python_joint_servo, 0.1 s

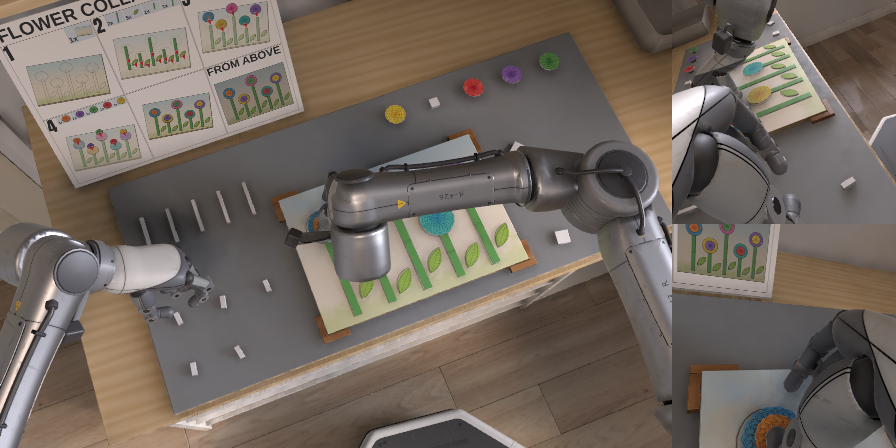R joints 88 21 -70 90 -131 91 -66, 613 128 40, 11 26 -96, 92 -40 0, 20, tips 16 26 121, 17 76 124, 7 47 80, -11 44 71. L joints 69 93 -55 107 141 -80 -42, 484 363 150, -28 -5 -96, -18 98 0, 9, tips 17 -33 122, 18 -69 124, 7 -47 80, -11 -43 71. Torso joints 575. Base. Camera 250 194 1089, 31 -7 -95, -24 -97 0
right.servo_j([1.533, 0.368, -1.218, 1.577, -2.287, 1.594, -1.159])
right.gripper.move(0.020)
right.move_thumb(0.016, 0.026, 0.121)
right.move_index(0.017, 0.076, 0.124)
right.move_middle(0.007, 0.047, 0.080)
right.move_ring(-0.011, 0.044, 0.071)
left.servo_j([1.203, 1.620, -0.962, 1.876, 2.460, -1.402, -0.737])
left.gripper.move(0.009)
left.move_thumb(0.017, -0.033, 0.122)
left.move_index(0.018, -0.069, 0.124)
left.move_middle(0.007, -0.047, 0.080)
left.move_ring(-0.011, -0.043, 0.071)
torso.move(0.575)
base.move(0.000, 0.000, 0.000)

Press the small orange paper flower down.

right.servo_j([1.533, 0.367, -1.221, 1.574, -2.289, 1.593, -1.160])
right.move_thumb(0.015, 0.026, 0.122)
right.move_index(0.018, 0.076, 0.124)
left.servo_j([1.203, 1.617, -0.962, 1.872, 2.459, -1.404, -0.736])
left.move_index(0.018, -0.068, 0.123)
left.move_middle(0.006, -0.047, 0.080)
left.move_ring(-0.011, -0.044, 0.071)
